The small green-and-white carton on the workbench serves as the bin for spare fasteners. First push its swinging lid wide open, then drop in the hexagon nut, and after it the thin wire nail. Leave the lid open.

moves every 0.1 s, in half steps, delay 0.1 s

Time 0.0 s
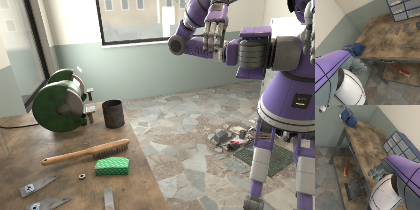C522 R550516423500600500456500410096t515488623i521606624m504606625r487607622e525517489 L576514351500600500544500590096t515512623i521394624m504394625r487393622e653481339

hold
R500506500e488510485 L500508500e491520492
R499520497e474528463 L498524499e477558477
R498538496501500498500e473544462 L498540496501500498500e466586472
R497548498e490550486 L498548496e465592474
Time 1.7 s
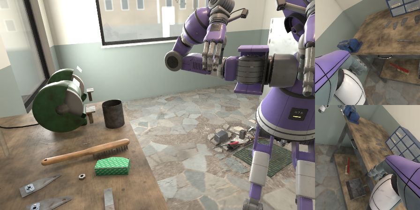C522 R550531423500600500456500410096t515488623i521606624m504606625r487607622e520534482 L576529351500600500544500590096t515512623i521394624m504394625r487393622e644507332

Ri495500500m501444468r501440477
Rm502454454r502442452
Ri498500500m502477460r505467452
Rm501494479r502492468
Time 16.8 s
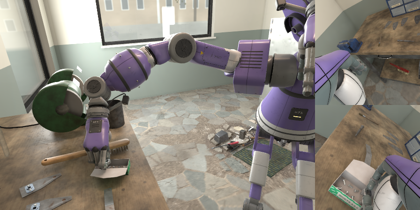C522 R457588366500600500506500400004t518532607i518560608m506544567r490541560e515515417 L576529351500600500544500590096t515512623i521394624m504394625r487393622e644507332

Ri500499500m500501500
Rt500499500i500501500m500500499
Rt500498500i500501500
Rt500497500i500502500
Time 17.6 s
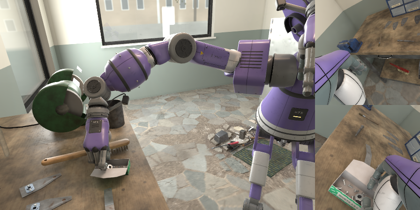C522 R457588366500600500506500400011t518528607i518564608m506544567r490542560e515515417 L576529351500600500544500590096t515512623i521394624m504394625r487393622e644507332

Rm500500505
Rm500500503r500500503
Rm500500502
hold
R500498500
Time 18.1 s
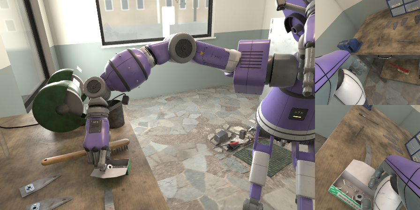C522 R457588366500600500506500400014t517526607i517567608m506544574r490541566e515515417 L576529351500600500544500590096t515512623i521394624m504394625r487393622e644507332

R500494500
R499478502500502500500
R498460503500506500500
R498458506500516500500
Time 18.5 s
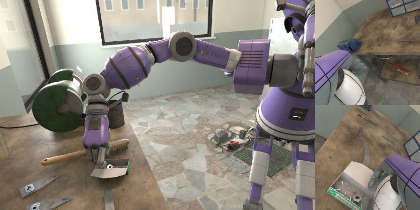C522 R457585367500600500505500400014t517526607i517567608m506544574r490541566e516514417 L576529351500600500544500590096t515512623i521394624m504394625r487393622e644507332

R498464511500528500500
R495474514500532500500
R494478515500534500500
R494482515500534500500
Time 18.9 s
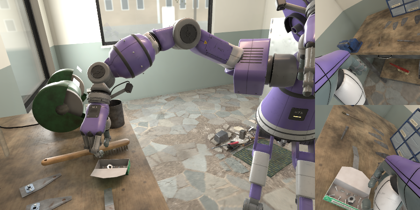C522 R456578369500600500485500401014t517526607i517567608m506544574r490541566e519505419 L576529351500600500544500590096t515512623i521394624m504394625r487393622e644507332

R494482515500534500500
R494484515500532500500
R495486514500530500500e517474504
R499490509500518500500e508484506
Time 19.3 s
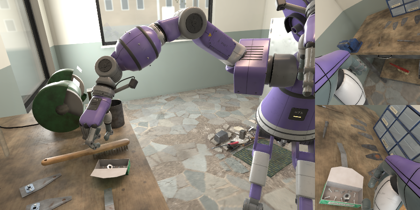C522 R455574372500600499460499408014t517526607i517567608m506544574r490541566e524497420 L576529351500600500544500590096t515512623i521394624m504394625r487393622e644507332

hold
hold
hold
R498500499
R495496497497504501500
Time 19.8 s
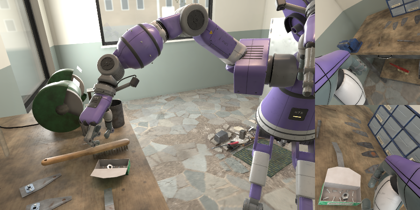C522 R455573373500600499456499410014t517526607i517567608m506544574r490541566e525495421 L576529351500600500544500590096t515512623i521394624m504394625r487393622e644507332

R487492494491510503500
R478486493482516505500
R471478493477522506500e496496524
R463474497471530507500e496496527
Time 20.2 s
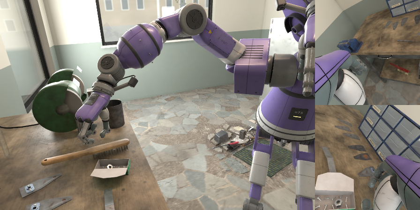C522 R451571371497599490448490415014t517526607i517567608m506544574r490541566e524495423 L576529351500600500544500590096t515512623i521394624m504394625r487393622e644507332

R454470503467540506500e495498535
R448470516464548502500e492500543
R449476528467554499500e493500546
R453486541467562492500e492504550
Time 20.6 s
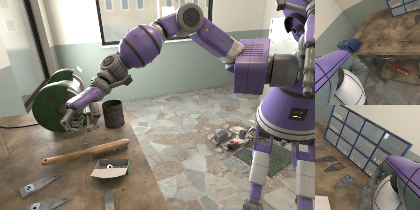C522 R441564372488594468425470441014t517526607i517567608m506544574r490541566e523494430 L576529351500600500544500590096t515512623i521394624m504394625r487393622e644507332

R461496539469568481500e491510549
R473498515469568474500e489514531
R480492487465570469500e487518513
R491496474468566466500e484522499
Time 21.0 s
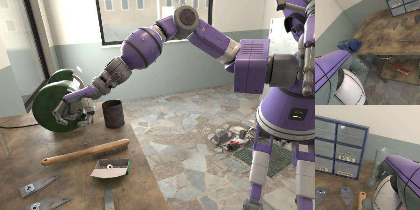C522 R433563377482587454403476492014t517526607i517567608m506544574r490541566e522496439 L576529351500600500544500590096t515512623i521394624m504394625r487393622e644507332

R494506481475566466500e485524487
R494526498490564472500e482530476
R494538515502560479500e483532472
R497540529507560483500e483534472
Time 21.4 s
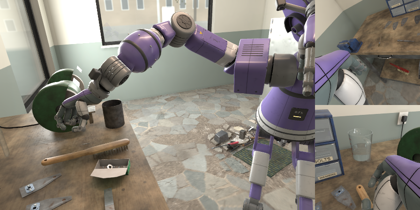C522 R431566375478585452409500542014t517526607i517567608m506544574r490541566e518502437 L576529351500600500544500590096t515512623i521394624m504394625r487393622e644507332

R503536538508558484500e484534474
R507532543509556487500e486534478
R513530545508556488500e487534479
R517526546508554491500e490532483
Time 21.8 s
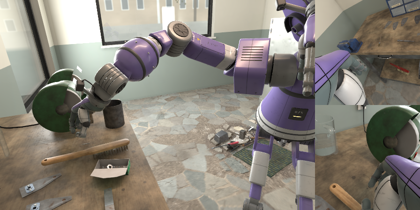C522 R432574384470590468436506577014t517526607i517567608m506544574r490541566e515509432 L576529351500600500544500590096t515512623i521394624m504394625r487393622e644507332

R520520542510548492500e492530487
R522516539509542494500e492524487
R519512532508534496500e495518489
R515508527508528496500e496518492
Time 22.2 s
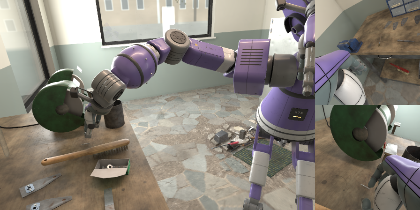C522 R436578393466593485467503594014t517526607i517567608m506544574r490541566e512515429 L576529351500600500544500590096t515512623i521394624m504394625r487393622e644507332

R513504521507520497500e496514495
R508502513504512498500
R505502506
hold
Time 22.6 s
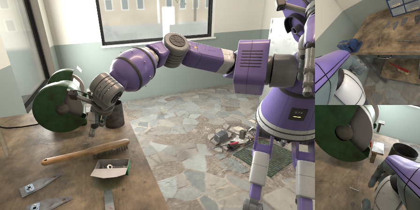C522 R439579397466594493480500598014t517526607i517567608m506544574r490541566e512518428 L576529351500600500544500590096t515512623i521394624m504394625r487393622e644508332

hold
Rt500501500i500499500
R493508510t501504500i501497500
R484520523t501503499i501497499m500500499
R475532534t500502500i500497500m500500501
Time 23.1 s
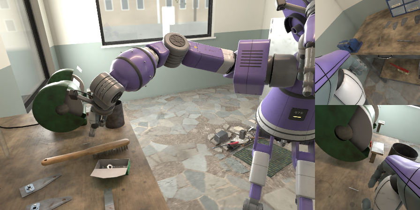C522 R438579398466594493479500598013t517527607i517566608m506544574r490541566e512518428 L576529351500600500544500590096t515512623i521394624m504394625r487393622e644507332

R469538532500498500500t500499499i500498499m500500501
R464540524t500501499i500497498m500500499r500500499
R465538512t500502500i500498500m499500500r500500501
R471534504502500501500t500501500i500498500m500500499r500499500
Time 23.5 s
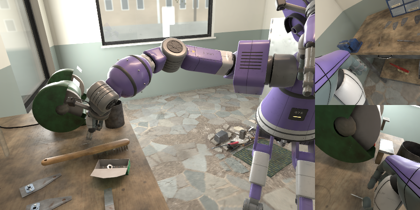C522 R432587405467594493479500598009t517529606i518563607m506544574r490541565e510523429 L576529351500600500544500590096t515512623i521394624m504394625r487393622e644507332

R478532500t500501501i500500501m500500501r500500501
R487528498t500501500i500499500
R493522500t501504499i501496499m500500498r500500497
R497516501t500501500i500500501m500500501r500499500
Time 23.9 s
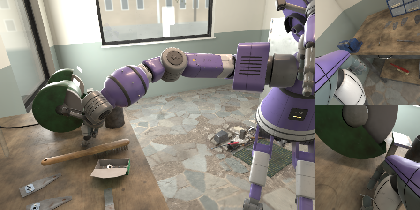C522 R427594405467594493479499598007t517531606i518562608m506543574r490540566e510530423 L576529351500600500544500590096t515512623i521394624m504394625r487393622e644507332

R500508500i500501500m500500501r500500501
R500506500
Ri499502500
R500504500t499498502i499502501
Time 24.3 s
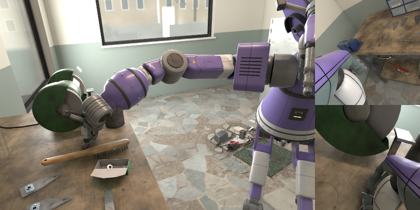C522 R427596405466594493479500598004t518533605i518561607m506543574r490540566e510532422 L576529351500600500544500590096t515512623i521394624m504394625r487393622e644507332

hold
Rt499497502
Rt500497502
Rt500496502
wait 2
R500504500t499503501i500496501
hold
Ri501495500
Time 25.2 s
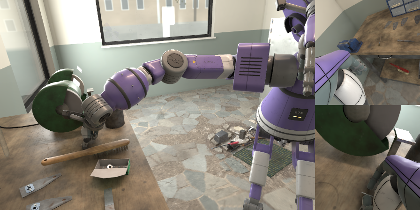C522 R427596405466594493479500598005t518532606i518562608m506543575r490540567e510531422 L576529351500600500544500590096t515512623i521394624m504394625r487393622e644507332

R499504502t500503500i501494500
Ri501494500
Rt500502500i500495500
R502502501t500502500i500496499
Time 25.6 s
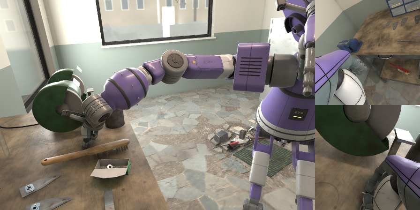C522 R426596405466594493479500598000t518536606i519555608m506543575r490540567e510532422 L576529351500600500544500590096t515512623i521394624m504394625r487393622e644507332

Rt500503500
hold
R499502502t499504500i500499500
Rt499504500
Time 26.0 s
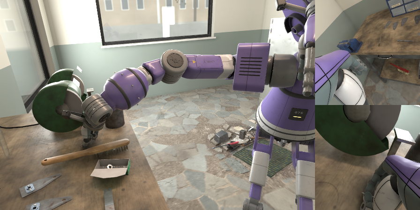C522 R427596405466594493479500598000t518539606i519552608m506543574r490540567e510531422 L576529351500600500544500590096t515512623i521394624m504394625r487393622e644507332

hold
Rt500501499i500497498m500500499r500500499
Rt500502498i501495497m500500497r500500497
hold
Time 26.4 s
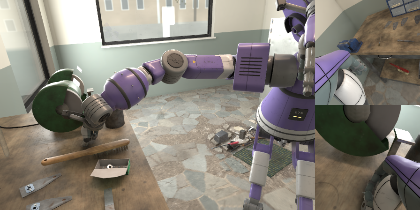C522 R427596405466594493479500598000t518540607i519552608m506543574r490540566e510531422 L576529351500600500544500590096t515512623i521394624m504394625r487393622e644507332

Rt500503498m500500497r500500497
Rm500500497r500500497
hold
R500500500m500500497r500500497
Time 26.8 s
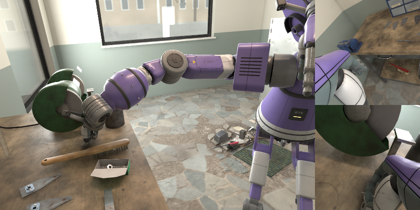C522 R427596405466594493479499598000t518539606i519551608m506543570r490540562e510531422 L576529351500600500544500590096t515512623i521394624m504394625r487393622e644507332

R500498500
R503492499m500500497r500501497
R507484500t500502499i500497498m500501498r500501499
R514476500m500500499
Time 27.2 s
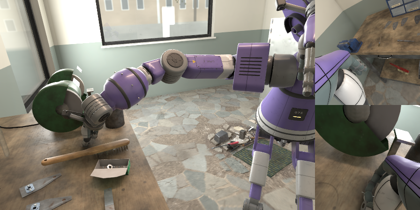C522 R427595405467594493479499598000t518539606i519551608m507544567r490541559e510531423 L576529351500600500544500590096t515512623i521394624m504394625r487393622e644507332

R517474500m500500501r500500501
R519474501r500500501
R513484502
R504494501
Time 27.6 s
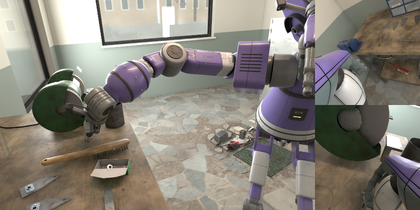C522 R430590405466594493479500598000t518539606i519551608m507544567r490541559e510525427 L576529351500600500544500590096t515512623i521394624m504394625r487393622e644507332

hold
hold
R502498497501498498500
R517488482501492496500
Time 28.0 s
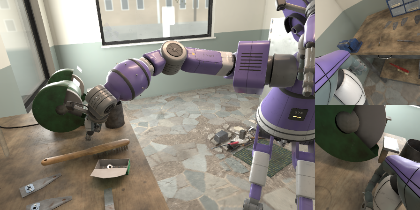C522 R431589405466594493479499598000t518539606i519551608m507544567r490541560e510524428 L576529351500600500544500590096t515512623i521394624m504394625r487393622e644507332

R532478464501482491500
R544472450505476486500
R553468439506472485500
R554472435506470485500
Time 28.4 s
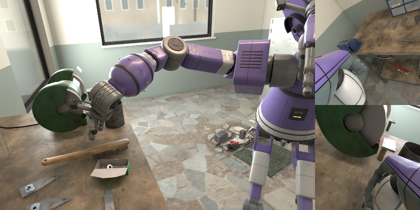C522 R437585398473596492467499594000t518539606i519551608m507544567r490541560e511520428 L576529351500600500544500590096t515512623i521394624m504394625r487393622e644507332

R556480436508468484500
R557488435508468484500e508486481
R557494435510470485500
R555498433510470485500
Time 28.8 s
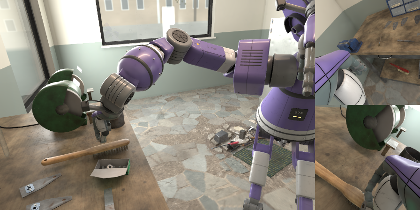C522 R450580384487599493446499584000t518539606i519551608m507544567r490541560e513514426 L576529351500600500544500590096t515512623i521394624m504394625r487393622e644507332

R554502435510470485500
R547514445508474488500
R540528455507478490500
R522538474
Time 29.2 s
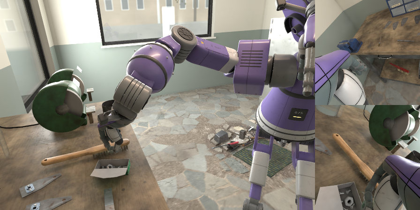C522 R462581371497600498429499570000t518539606i519551608m507544567r490541560e516512418 L576529351500600500544500590096t515512623i521394624m504394625r487393622e644507332

R507538490499496497500
R500522500
hold
R500500500
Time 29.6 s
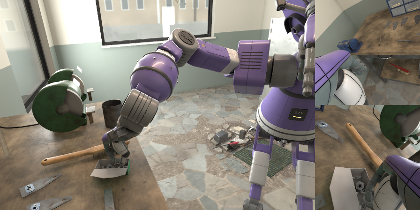C522 R466588367500600500425500566000t518539606i519551608m507544567r490541560e516515415 L576529351500600500544500590096t515512623i521394624m504394625r487393622e644507332

R500500500
Ri500498499m500500501
Rt500501500i500499500m500500501
Rt500499500i500501500m500500499
Rt500498500m500500499
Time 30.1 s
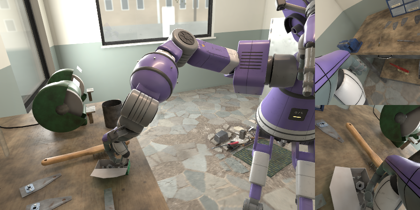C522 R466588367500600500425501566000t518539606i519551608m507544568r490541560e516515415 L576529351500600500544500590096t515512623i521394624m504394625r487393622e644507332

Rt500497500i500502500
Rt500494500i499508500m500500502r500500502
Rt500490501i498513500m500501503r500499504
Rt499485500i498516500m500501504r500499505
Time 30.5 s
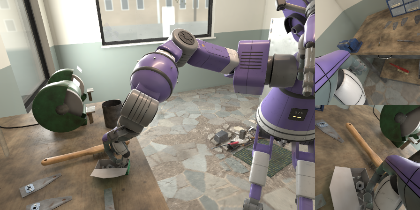C522 R466588367500600500425501566000t517536606i519554608m507544567r490541560e516515415 L576529351500600500544500590096t515512623i521394624m504394625r487393622e644508332

Rt498484501i498517500
Rt498488501i499513500m499499504r500500502
Rt498494500r500500501
Rt500498499r500500501
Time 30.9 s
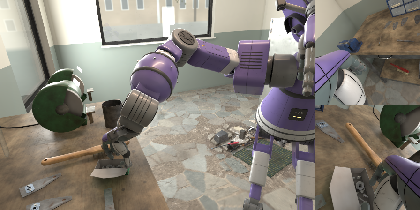C522 R466588367500600500425501566026t516518607i516574608m506544572r490540565e516515415 L576529351500600500544500590096t515512623i521394624m504394625r487393622e644507332

Rm500500501
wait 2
R500498500
R500494500
R500478500
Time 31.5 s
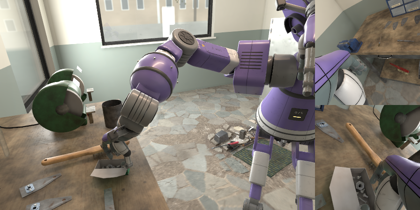C522 R466588367500600500425501566029t516517607i516577608m506544574r490540566e516515415 L576529351500600500544500590096t515512623i521394624m504394625r487393622e644507332

R500460500
R500438500
R500422500e508474510
R500416500e509474508
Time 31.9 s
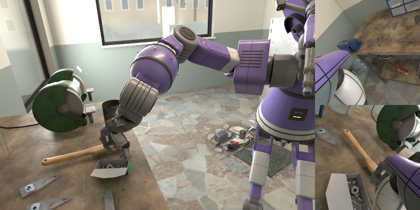C522 R466580367500600500425501566029t516517607i516577608m506544574r490540566e517511416 L576529351500600500544500590096t515512623i521394624m504394625r487393622e644508332

R500420500e511474505
R500434500
R500454500
R500474500
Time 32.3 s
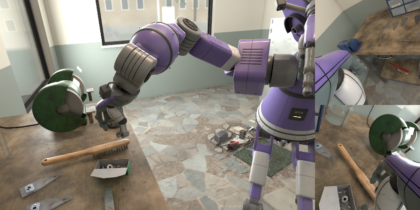C522 R466563367500600499425501566029t516517607i516577608m506544574r490540566e519506418 L576529351500600500544500590096t515512623i521394624m504394625r487393622e644507332

hold
hold
hold
hold
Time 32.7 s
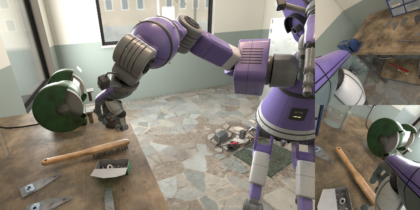C522 R466560367500600500425501566029t516517607i516577608m506544574r490540566e520504418 L576529351500600500544500590096t515512623i521394624m504394625r487393622e644507332

hold
hold
hold
hold
